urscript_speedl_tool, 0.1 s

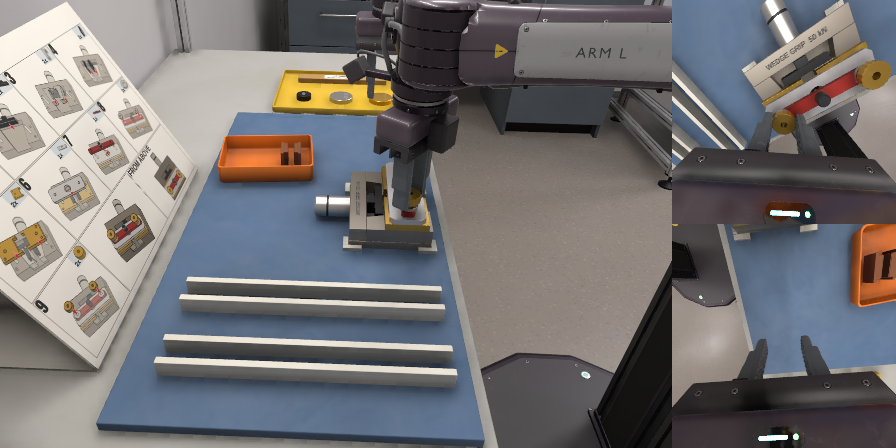R 92 333 845, 0 100 0, -100 0 5, 42. L 101 361 568, 0 100 0, 63 0 78, 28. Base. Camera 450, 1 59 81, 100 -2 0

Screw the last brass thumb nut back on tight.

speedl(in_tool([0.000, 0.000, 0.000, 0.00, 0.00, 0.00]), a=5) # right
rq_move(157) # right
speedl(in_tool([0.000, 0.000, 0.000, 0.00, 0.00, 0.00]), a=5) # left
rq_move(157) # left
set_base([0.000, 0.000, 0.00])
